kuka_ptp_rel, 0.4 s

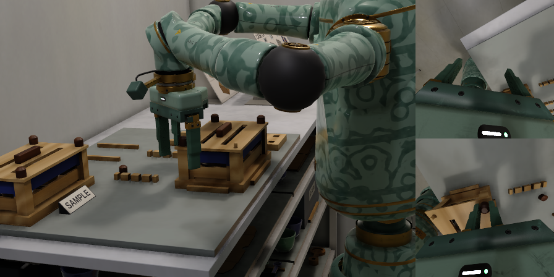R joints 107 6 -101 91 -112 95 -25, 451 35 126, 1 1 -100, 98 -17 0, 20. L joints 101 74 -83 123 136 -120 -49, 398 336 180, 0 0 -100, 65 -76 0, 96. Torso joints 286. Base. Camera 165 1401 500, 16 -95 -26, -99 -15 -5

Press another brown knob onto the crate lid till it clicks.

R: PTP_REL {A1 0.96, A2 0.17, A3 0.49, A4 0.48, A5 0.50, A6 0.70, A7 -0.08}
R: GRIP(0.0)
L: PTP_REL {A1 0.13, A2 0.15, A3 0.02, A4 0.30, A5 0.11, A6 -0.06, A7 0.19}
